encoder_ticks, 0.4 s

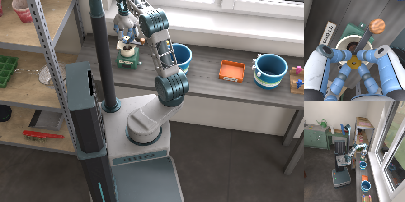R joints -33 -74 28 78 -1 74 -126, 68 512 175, 0 0 -100, -58 -81 1, 22, tips 0 -20 155, 20 0 156, 0 21 156, -21 0 156. Torso joints 518. Base. Camera -66 -921 1494, 11 61 -79, 98 -19 -1
1668,1211,2371,2936,2038,2887,610,22,0,-20,155,20,0,156,0,21,156,-21,0,156,518,0,0,2048

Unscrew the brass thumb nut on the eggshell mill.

1677,1197,2373,2927,2050,2890,125,7,0,8,137,-23,0,120,0,-23,119,24,0,120,518,0,0,2048
